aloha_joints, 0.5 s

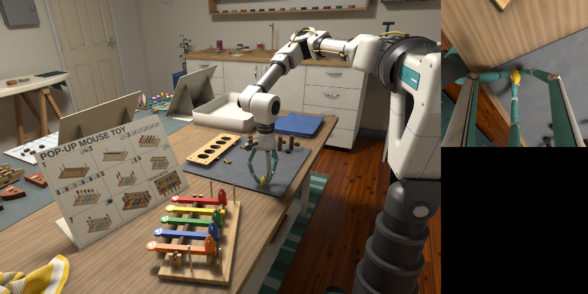R joints 100 57 -122 118 -100 65 -48, 388 -214 29, 0 0 -100, 34 -94 0, 21, tips 0 -16 198, 15 9 199, -14 8 199. Torso joints 337. Base. Camera 313 690 612, 23 -87 -44, -97 -23 -4
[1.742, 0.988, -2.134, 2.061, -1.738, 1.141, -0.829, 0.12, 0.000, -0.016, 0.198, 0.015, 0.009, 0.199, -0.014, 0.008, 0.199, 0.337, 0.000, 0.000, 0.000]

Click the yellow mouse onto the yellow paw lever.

[1.817, 0.961, -2.074, 2.076, -1.636, 1.225, -0.560, 0.32, 0.000, 0.024, 0.180, -0.034, -0.020, 0.168, 0.034, -0.020, 0.169, 0.340, 0.000, 0.000, 0.000]
